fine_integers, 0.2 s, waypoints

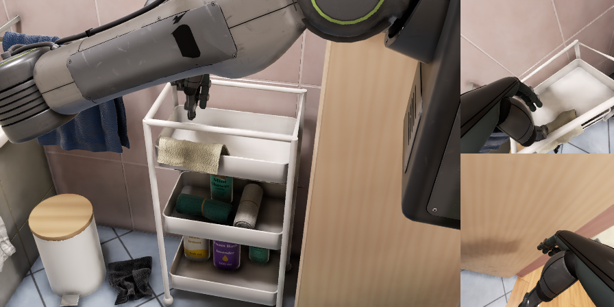R 447 -407 678, 0 0 -100, 100 0 0, 114, tips 18 -13 147, 25 124 148, 5 125 149, -15 125 145, -33 123 122. L 451 577 667, -14 -1 -99, -99 -7 14, 40, tips 18 -27 148, 28 -85 149, 7 -85 149, -12 -48 78, -26 -46 71. Camera -431 242 1254, 76 22 -61, 28 -96 0
44740,-40689,67796,-22211,-22207,41,11420,1774,-1264,14699,2510,12407,14843,469,12464,14914,-1494,12508,14473,-3344,12295,12239,45125,57663,66721,22236,-20645,-1550,3992,1809,-2682,14822,2804,-8453,14919,729,-8454,14884,-1185,-4775,7848,-2554,-4642,7070

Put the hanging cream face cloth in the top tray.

44742,-40680,67804,-22214,-22206,13,11420,1774,-1264,14699,2510,12407,14843,469,12464,14914,-1494,12507,14473,-3344,12294,12240,43239,57849,68678,22678,-21051,-724,3991,1824,-2685,14824,2801,-8460,14917,723,-8404,14921,-1194,-4762,7796,-2534,-4614,7087
